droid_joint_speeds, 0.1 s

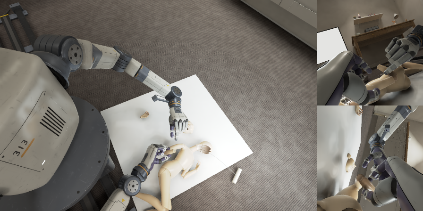R joints 27 23 -78 97 -27 -10 -6, 440 132 105, 82 41 -41, -36 91 18, 7, tips 15 31 124, 15 61 126, 7 45 63, -10 43 56, -22 42 51. L joints 8 45 -31 72 -25 67 72, 452 212 110, 14 -84 -53, -35 46 -82, 23, tips 15 -20 124, 15 -74 125, 6 -43 74, -10 -40 66, -22 -39 60. Torso joints 22. Base. Camera 428 -81 908, -9 47 -88, 97 24 3

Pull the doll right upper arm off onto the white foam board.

[0.00, 0.00, 0.00, 0.00, 0.00, 0.00, 0.00, 1.00, 0.000, 0.000, 0.000, 0.000, 0.000, 0.000, 0.000, 0.000, 0.000, 0.000, 0.000, 0.000, 0.000, 0.000, 0.000, 0.03, -0.10, -0.05, -0.04, -0.04, -0.05, -0.03, 0.76, 0.000, 0.000, 0.000, 0.000, 0.000, 0.000, 0.000, 0.000, 0.000, 0.000, 0.000, 0.000, 0.000, 0.000, 0.000, -0.001, 0.000, 0.000, 0.00]
